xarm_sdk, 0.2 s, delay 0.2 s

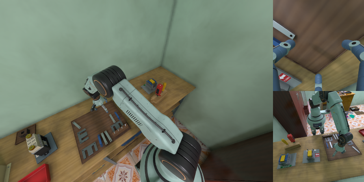R 578 148 61, 1 -9 -100, 98 18 -1, 110, tips 0 -63 147, 54 31 146, -55 31 146. Base. Camera 34 164 768, 55 -39 -73, -58 -82 0
arm.set_servo_cartesian([578.5, 148.5, 61.0, -179.4, 5.1, 100.3])
arm.set_gripper_position(658)
arm.move_thumb(0.0, -63.1, 146.8)
arm.move_index(54.4, 31.4, 146.2)
arm.move_middle(-54.7, 31.5, 146.4)
base.move(0.0, 0.0, 0.0)

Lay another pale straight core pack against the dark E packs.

arm.set_servo_cartesian([584.8, 246.5, 55.5, -177.1, 2.6, 147.1])
arm.set_gripper_position(656)
arm.move_thumb(0.0, -63.3, 146.7)
arm.move_index(54.1, 31.1, 146.3)
arm.move_middle(-54.4, 31.2, 146.4)
base.move(0.0, -0.1, 0.0)
